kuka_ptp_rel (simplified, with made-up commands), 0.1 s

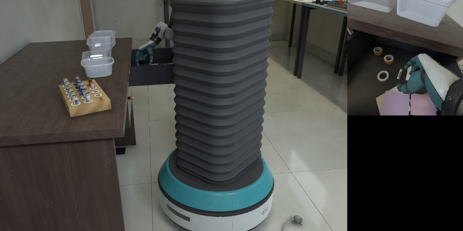R joints -53 33 48 24 43 68, -82 -565 626, 33 27 -91, 66 -75 2, 34, tips 15 13 124, 15 80 126, 6 44 74, -10 40 66, -21 39 59. Torso joints 343. Base. Camera 1106 797 1141, -65 -63 -42, -68 73 -3

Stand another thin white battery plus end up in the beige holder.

PTP_REL {A1 0.15, A2 -0.13, A3 -0.24, A4 -0.07, A5 0.34, A6 0.23}
GRIP(34.3)
